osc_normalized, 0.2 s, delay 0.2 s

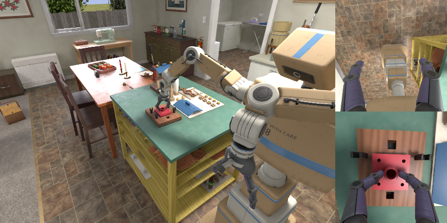R 195 -756 71, -3 -26 -96, -100 4 2, 33, tips 0 -25 146, 0 25 147. L 408 41 264, 0 0 -100, 0 -100 0, 126, tips 0 75 146, 0 -74 147. Base. Camera 764 242 768, -44 -72 -53, -85 53 -2

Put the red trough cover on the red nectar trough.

[-0.010, 0.001, 0.061, 0.000, 0.000, 0.000, 0.38, 0.000, 0.000, 0.000, 0.000, 0.000, 0.000, 0.000, 0.000, 0.000, 0.000, 0.000, 0.000, -1.00, 0.000, 0.000, 0.000, 0.000, 0.000, 0.000, 0.000, 0.000, 0.000]
